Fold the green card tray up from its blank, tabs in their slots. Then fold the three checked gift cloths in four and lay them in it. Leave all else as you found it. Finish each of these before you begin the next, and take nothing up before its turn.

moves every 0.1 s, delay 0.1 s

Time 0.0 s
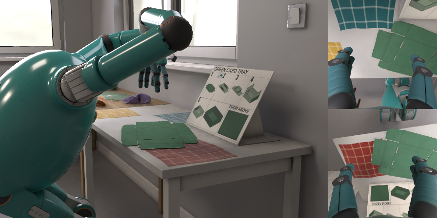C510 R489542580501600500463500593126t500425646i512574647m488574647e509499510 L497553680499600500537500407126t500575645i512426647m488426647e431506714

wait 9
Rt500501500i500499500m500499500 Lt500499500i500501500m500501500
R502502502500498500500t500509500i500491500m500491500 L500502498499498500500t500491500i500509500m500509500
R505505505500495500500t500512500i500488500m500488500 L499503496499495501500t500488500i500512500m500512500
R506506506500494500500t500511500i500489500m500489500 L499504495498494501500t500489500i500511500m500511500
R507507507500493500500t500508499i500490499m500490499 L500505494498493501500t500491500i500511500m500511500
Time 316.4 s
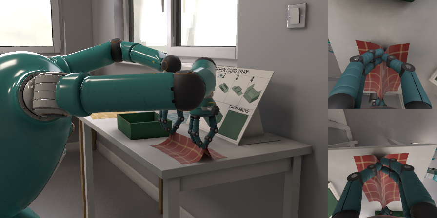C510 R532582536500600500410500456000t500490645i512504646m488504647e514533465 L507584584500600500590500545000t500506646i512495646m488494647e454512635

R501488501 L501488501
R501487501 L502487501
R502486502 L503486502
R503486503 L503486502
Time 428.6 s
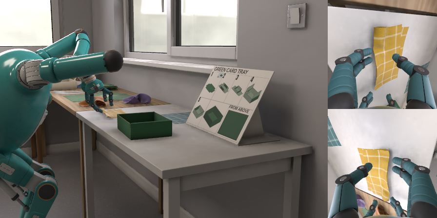C510 R427581715543589517417546469045t500468645i512530646m488531647e447524646 L413584752541589520583454531045t500532646i512470647m488469647e381496805

R501486502499507509500 L501487501498507508500e489506517
R502487502498508510500 L502488502498508509500e489506516
R502488502498509510500 L503489503498509510500e489502513
R503489503498509510500 L505489504498509510500
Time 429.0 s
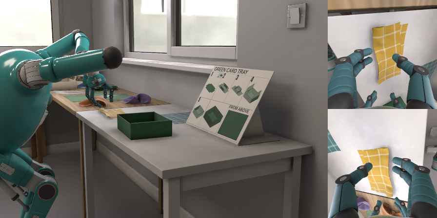C510 R427576716532594511409534477045t500468645i512531646m488531647e446520645 L413578752532594513591466523045t500532646i512469647m488469647e376496811

R504490504498509510500 L508490505498509510500
R506491505498508510500 L510492506498509510500
R507492506498508509500 L512493508497509510500
R508494507499508509500 L515494509498509510500
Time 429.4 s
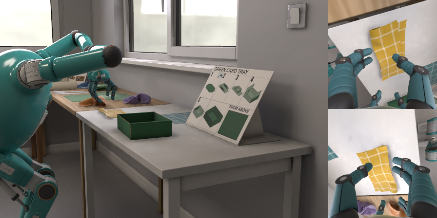C510 R429571717519598505403519489045t500468645i512531646m488531647e446519646 L416574754519598506597480511045t500532646i512469647m488469647e372497815

R509496507499508509500 L518495510498509509500
R511498507499508509500 L520497510498508508500
R511498508498507508500 L520498512498507508500
R511499507499506506500 L520499511499506507500
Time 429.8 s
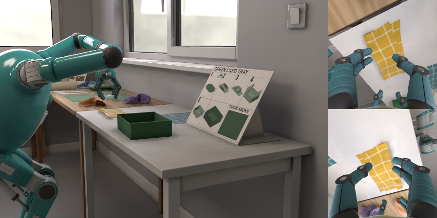C510 R433570720506600502400506501045t500468645i512531646m488531647e446520647 L424572758506600501600494500045t500532646i512469647m488469647e374501816

R510500506499504505500 L518500510499505505500
R506500503 L511500506
R501500501500501500500
hold
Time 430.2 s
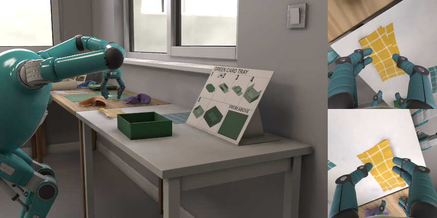C510 R436570722500600500400500505045t500468645i512531646m488531647e447521649 L430572762500600500600500494045t500532646i512469647m488469647e377504815

hold
R502504501500498500500t500504500i500496500m500496500 L499504500500498500500t500496500i500504500m500504500
R503508502500497500500t500505500m500495500 L498508500500497500500t500495500i500505500m500505500
R503511502500496500500i500495500m500495500 L497512501500495500500t500495500i500505500m500505500e500499499
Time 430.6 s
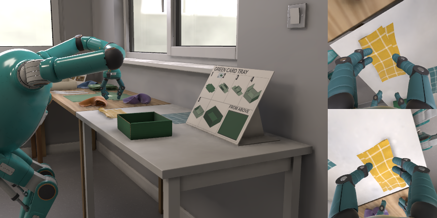C510 R436571723500600500400500504042t500470645i512529646m488529647e447521649 L430573762500600500600500496042t500530646i512471647m488471647e377504815

R504513502500495500500t500505500i500496500m500495500e501504501 L497513501500494500500t500495500i500505500m500505500e500501500
R505515502500494500500t500504500i500496500m500495500 L496514501500494500500t500499500i500501500m500501500
R505515503500493500500t500501500i500499500m500499500 L496516501500494500500t500496499i500503499m500503499
R505517503500493500500t500505499i500496499m500496499 L496516501500493500500t500498500i500503500m500503500
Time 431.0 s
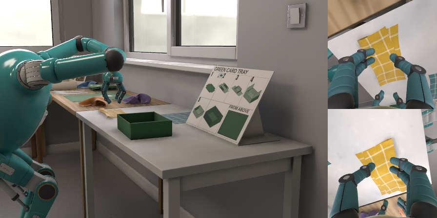C510 R438576724500600500400500496031t500476645i512524646m488523647e447524650 L428579762500600500600500504033t500526646i512475647m488475647e377505815

R505517502500493500500t500501500i500499500m500499500 L496517500500493500500t500496499i500503499m500503499
R505517502500493500500t500506499i500496500m500495499 L496517501500493500500t500492498i500506499m500506499
R505516503500494500500t500499501i500499501m500500501 L496516501500493500500t500498500i500501500m500501500
R505515503501494500500 L496515501500494500500t500496499i500503500m500503500
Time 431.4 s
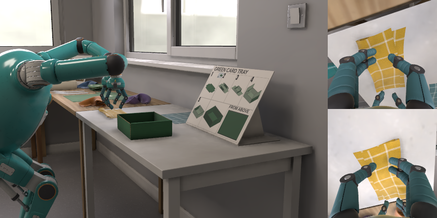C510 R440584725500600500401500486025t500479645i512522646m488521646e448528651 L426586763500600500599500515023t500520644i512480646m488480646e378508816

R504514502501494500500 L496513501500495500500t500504501i500498501m500498501
R503512501500495500500t500499500m500501500 L497511500500495500500
R503509502500496500500 L498509500500496500500t500504501
R502506501 L498506501
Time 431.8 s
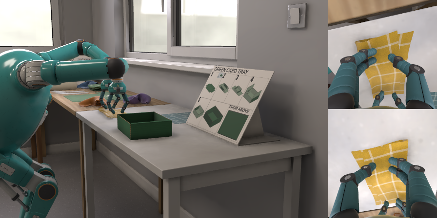C510 R442589726500600500403500478028t500477646i512522647m488522647e448531651 L425592763500600500597500522026t500522645i512479646m488479646e378510817

L499502501500499500500
L500500500
hold
hold
R500501500 L500501500
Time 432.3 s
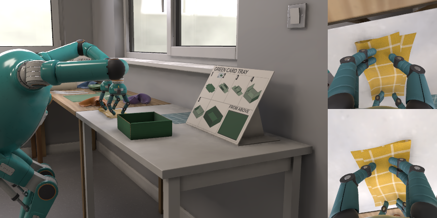C510 R442590726500600500403500477028t500477645i512522647m488522647e448532652 L424593763500600500597500524028t500523645i512479646m488478646e378511817

R500503500 L500503500
R500504500 L500504500
R500504500 L500504500
R500503500 L500503500
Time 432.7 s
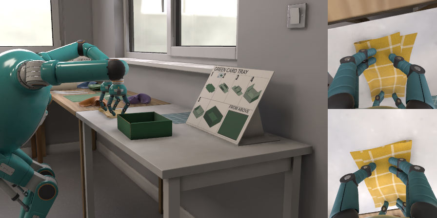C510 R442591726500600500403500477028t500477645i512522647m488522647e448533651 L424594763500600500597500524028t500523645i512479646m488478646e378511817

hold
R500501500
hold
Li500499500
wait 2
R501501500 L502501500
R502501501 L504501501m500499500
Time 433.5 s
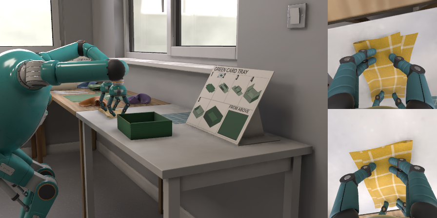C510 R442592726500600500403500477028t500477645i512522647m488522647e448533651 L424594763500600500597500524028t500523645i512478646m488478646e378512817

R503501501 L505501501i500499501
R503501500 L504501501
R503501500i500501500 L504501501m500500501
R503501500t500499501 L505501501
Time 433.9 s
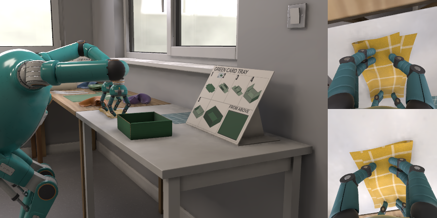C510 R443592726500600500403500477027t500478645i512522647m488522647e448533652 L426594763500600500597500524029t500523645i512477647m488478646e379512817

R504501501 L505501501i500501500m500501500
Rt500498501 L504501501
R503502500 L504501501
R503501500i500499500 L504501501i500501500
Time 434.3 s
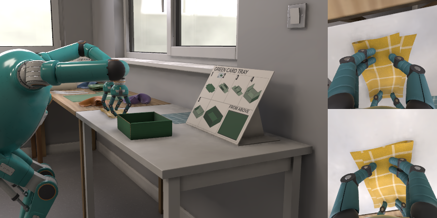C510 R444592726500600500403500477027t500478645i512523647m488522647e448534652 L428594764500600500597500524029t500523645i512477647m488478647e380512816

L503501501i500502500
hold
Rt500497501
Rt500497500
hold
R500500500t500494500i500504500m500503500 L501500500t500504500i500497500m500496500
R499493500500501500500t500493500 L501492500500502500500i500496500
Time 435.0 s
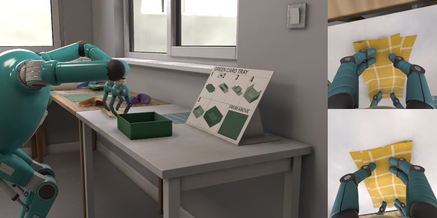C510 R445592726500600500403500477028t500477645i512522647m488522647e448534652 L429594764500600500597500524028t500523645i512479647m488478647e380512816

R498485500500503500500 L502485500500504499500t500503500i500495500
R496484500500506500500t500499500 L504485500500506499500i500497500
R495489501500508500500t500502500 L505489499499508500500i500499500
R494493501500509500500t500503500 L506492499499509500500
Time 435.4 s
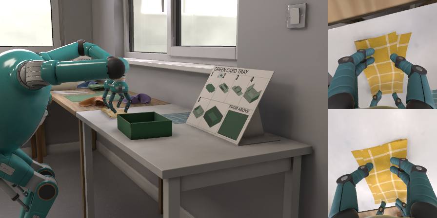C510 R444587726500600500402500481038t500470645i512526647m488525647e448531652 L430590764500600500598500519035t500527645i512474647m488474647e379511816

R492494501500510500500 L507494499500510500500
R490494501500511500500 L509495498500511500500
R489495501500512500500 L510495498500512500500
R489497502500512500500 L509497498500512500500
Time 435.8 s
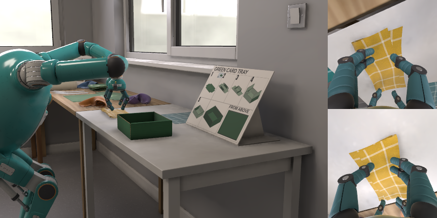C510 R441584726500600501400500496035t500473645i512526647m488525647e448530652 L433587763500600499600500504036t500527645i512474647m488474647e380511815

R490498503501513500500 L508498496499513500500
R491498504501513500500 L508498496499513500500
R491499504500513500500e499494506 L508499496500514500500
R490499504500514500500 L508500495500514500500
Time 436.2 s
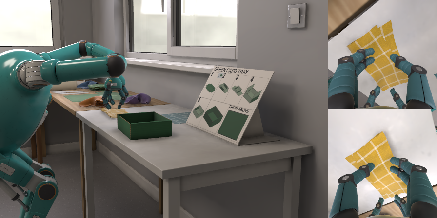C510 R436583728501600502401500515035t500473645i512526647m488525647e448529653 L437585762500600498599500484036t500527645i512474647m488474647e383512813

R490499505501515500500 L507500494499514500500
R491500506501515500500 L507500494499514500500
R492499507501514500500 L507499493500515500500
R492500506500514500500 L506499493500515500500
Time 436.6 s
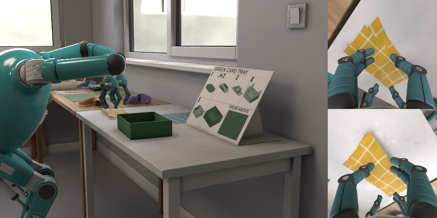C510 R432583730501600502407500537035t500473645i512526647m488525647e448528656 L440585760499600497593500464036t500527645i512474647m488474647e385513810

R493500506500515500500 L505500493500514500500
R495500507500515500500 L504500493499514501500
R497500508501514500500 L504500493499515501500
R497500507501514500500 L503500493500514500500
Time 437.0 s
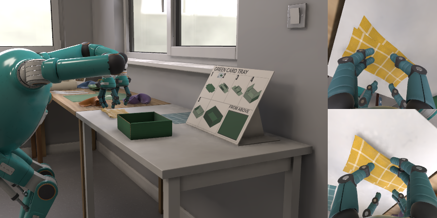C510 R429583733502600502417500556035t500473645i512526647m488525647e448527660 L442585757498600497583500444036t500527645i512474647m488474647e388515808

R497501507500514500500 L502501492500514500500
R497501507500513499500 L502501492500513500500
R498501507500513499500e499495507 L501501493500513500500
R498501506501513500500 L501501494499512500500e503499495
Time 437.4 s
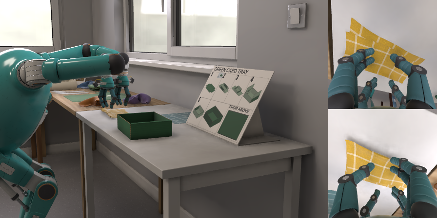C510 R428583736503600503430500572035t500473645i512526647m488525647e447528663 L443585753497600497569500428036t500527645i512474647m488474647e390516805

R498501506501512500500 L501501494499512501500e503500495
R498501505500511499500 L501501494500511500500e503500495
R498503505500510499500 L500503495500511500500
R499504504500510500500 L500503495500510500500
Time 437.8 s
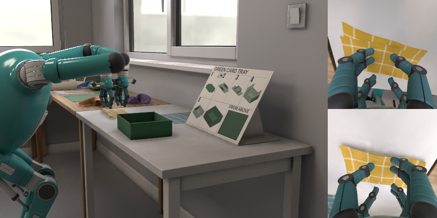C510 R427584738504600503445500583035t500473645i512526647m488525647e447526666 L444586751496600497555500417036t500527645i512474647m488474647e392516803

R500505504500509500500 L499505496500509501500
R500506504500508500500 L499506496500508501500
R500506503500507500500 L499506497500507500500
hold
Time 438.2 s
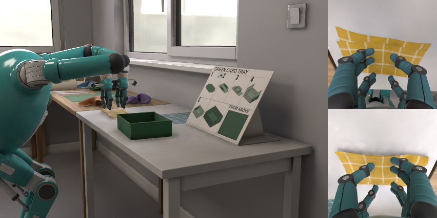C510 R427586740505600502457500590035t500473645i512526647m488525647e447527668 L443588749495600498543500410036t500527645i512474647m488474647e393518802

L500501499
hold
hold
hold
R500502501 L500502500
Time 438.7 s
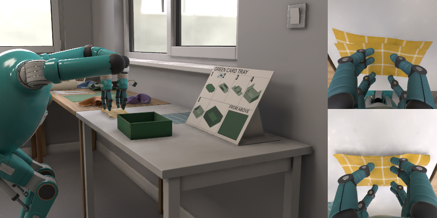C510 R427587741505600502460500592035t500473645i512526647m488525647e446528668 L443589748495600498540500408036t500527645i512474647m488474647e393518801

R501505501 L499505500
R501508500501500499500 L499508499
R501509500 L500509499
R501510500 L500510499499500501500
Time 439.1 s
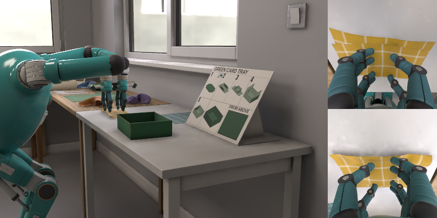C510 R427589741506600503460500592035t500473645i512526647m488525647e447529668 L443591748495600498540500408036t500527645i512474647m488474647e393519801

R501510501 L500510500
R502509501 L500510500
R501508500500500499500 L499509499
R501508500 L499509499
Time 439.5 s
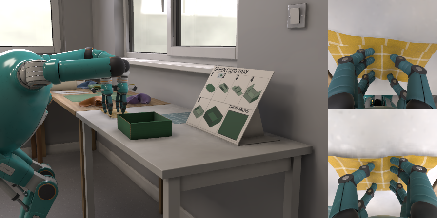C510 R428592741506600503460500592035t500473645i512525646m488525647e447531668 L443594748494600497540500409035t500527645i512474646m488474647e394522801

R501507500 L500507499
R501506499 L500505500
R501505499 Lm500501500
hold
Li500501502
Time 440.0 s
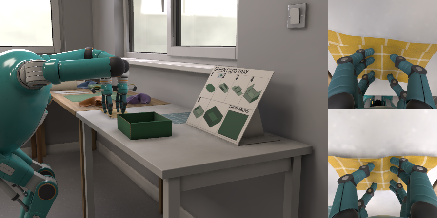C510 R428592741507600503460500592035t500473645i512525646m488525647e447531669 L443594748494600498540500408035t500526645i512474646m488475646e394522801

Ri500501502
Lt500500501
Rt500501501 L500505499
hold
R501505499t500505500i500496501m500495500 Lt500494499i500505500m500505500
Rt500506500i500495500 L499505500
R501504499t500506500m500495500 L499504500t500494499i500501500m500505500
R501504499t500506500i500495500m500494500 Lt500495500m500505500
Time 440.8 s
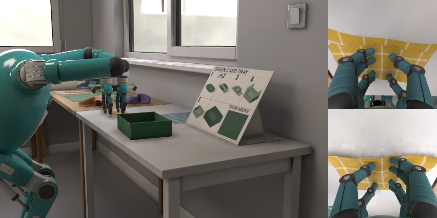C510 R428592741506600503460499592030t500476646i512523647m488522647e447531668 L443594748495600498540500408029t500523645i512476646m488478647e394522801

Rt500506500i500495500m500495500 L500504499m500505500
Rt500506500m500495500 Lt500496500m500505500
Rt500505500i500496500m500494500 Lt500496500i500499501m500505500
Rt500505500i500496500m500494500 Lt500496500i500499501m500505500
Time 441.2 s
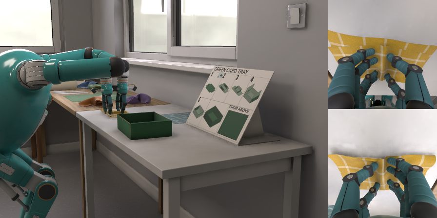C510 R428592741507600503460500592017t500483646i512518646m488517647e447531668 L443594748494600497540500408022t500518645i512476646m488483647e394522801

R500504500t500505500i500496501m500494500 Lt500496500m500505500
Rt500505500i500496501m500494500 Lt500496500m500505500
Rt500505500i500496501m500494500 Lt500496500m500505500
Rt500505500i500495500m500494499 L500505500t500496500m500505500
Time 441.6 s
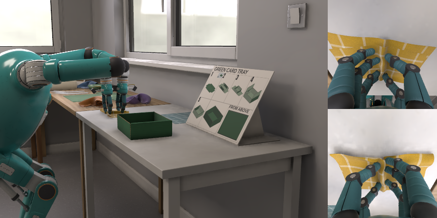C510 R428592741507600503460500592007t500488646i512514646m488511647e447531669 L443594748494600497540500408014t500513645i512476646m488488647e394522801

Rt500501500i500495500m500493499 Lt500495500m500506500
Ri500494499m500493499 L500504500t500495500m500506500
Ri500495500 Lt500495500m500506499
Ri500495500m500494499 Lt500495500m500502499
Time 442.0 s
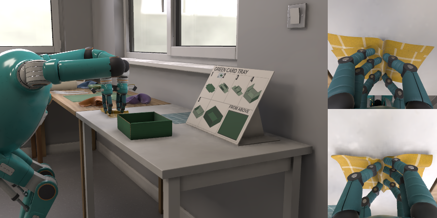C510 R428592741507600503460500592002t500489646i512510647m488506647e447531669 L443594748494600497540500408008t500509646i512476646m488492647e394522801

Ri500495500 Lt500495500
Rt500501499i500495500 Lt500494499
Rt500505498i500498499m500497498 Lt500497498i500501500m500505498
Rt500509497i500496498m500494497 Lt500495497i500504499m500508497
R501504498t500512495i500494497m500492496 Lt500492496i500507499m500510497
Rm500492497
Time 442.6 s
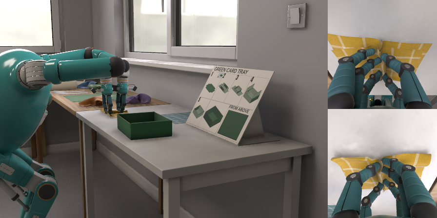C510 R428592741507600503460500592000t500488646i512507647m488503647e447531669 L443594747494600497540499408003t500505645i512477646m488492647e394522801

R500504499 Lm500509497
Rt500510496
R500505499 Lm500510497
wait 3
R500504499t500513495i500492497m500490496 Lt500489494i500503499m500512495
R500503499t500514494i500491496m500490495 L500502500t500488494i500504499
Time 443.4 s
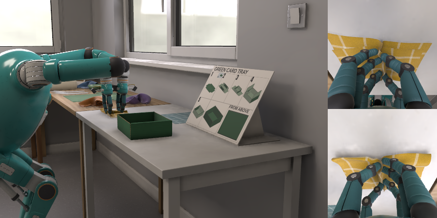C510 R428592741507600503460500592000t500488646i512507646m488503647e447531668 L443594747494600497540499408000t500505645i512482645m488493647e394522801

R500502499
R500501499m500489495 L500501500
L500500501
Lm500513495
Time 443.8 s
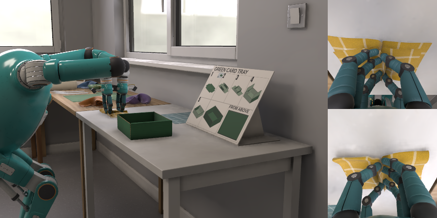C510 R428592741507600503460500592000t500490646i512505646m488503647e447531668 L443594747494600497540499408000t500504645i512484645m488493647e394522801

hold
R500500500 L500500500
R500497500 L500497500
R499494500 L500494500
R499492500 L500492500
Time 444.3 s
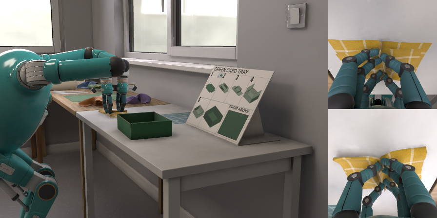C510 R428591741507600503460500592000t500490646i512504645m488503647e447531669 L443594748494600497540500408000t500503645i512485645m488493648e394521801

R500491500 L500491500t500489495
R501491500 L501491500
R500491500 L501491500
R500492500 L500491500i500502499m500514494
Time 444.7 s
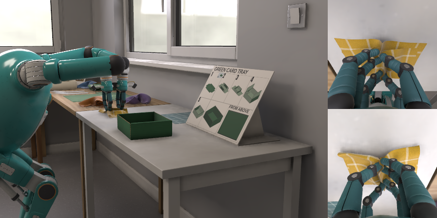C510 R428588741507600503460500592000t500490645i512504645m488503647e447529668 L443590747494600497540499408000t500502645i512485644m488493648e393520801

R500492500 L500492500
R500495500 L500496500
hold
Li500501500
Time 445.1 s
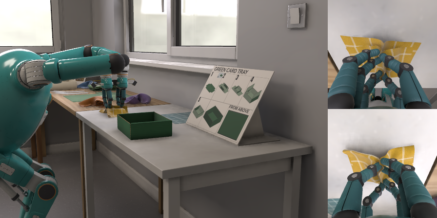C510 R428585741506600503460500592000t500490645i512504645m488503647e446527668 L443587747494600497540499408000t500502645i512486644m488493648e393518801

hold
R500499500 L500499500
R500496500 L500496500
R500493500500501500500 L500493500500501500500
R500490500 L499490500t500489495
